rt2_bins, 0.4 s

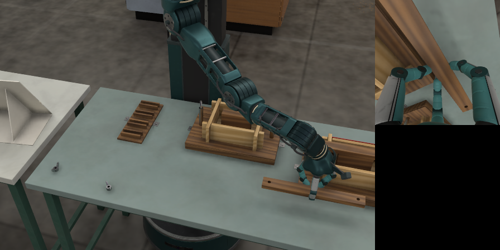R 397 518 72, 0 0 -100, 49 -87 0, 36, tips 0 -22 149, 31 18 152, -18 10 149. Base. Camera 1420 451 1133, -73 -24 -64, -29 96 -3

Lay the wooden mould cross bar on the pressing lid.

0 128 128 155 128 128 128 219 128 128 128 128 128 128 128 128 128 128 128 128
